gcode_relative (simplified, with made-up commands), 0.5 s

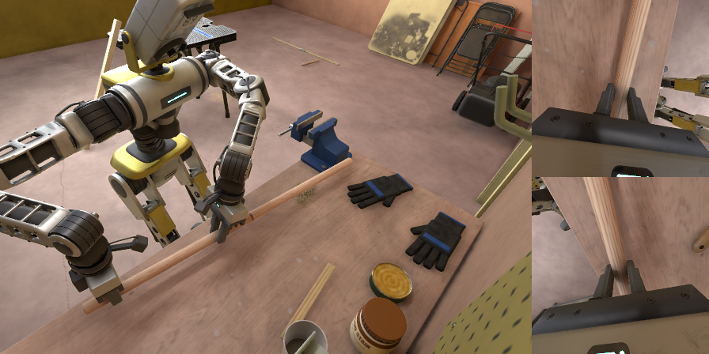R 356 -457 64, 1 0 -100, 95 -30 1, 24. L 435 -209 66, -9 -24 -97, -95 31 1, 24. Camera 766 -557 708, -37 63 -68, 83 55 6

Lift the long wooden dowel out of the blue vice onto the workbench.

T1 G91 G1 X0.3 Y-1.0 Z-42.8 A0.2 B0.4 C-0.2 S0.1
T2 G91 G1 X-0.2 Y0.4 Z-43.5 A0.0 B0.0 C0.0 S0.0
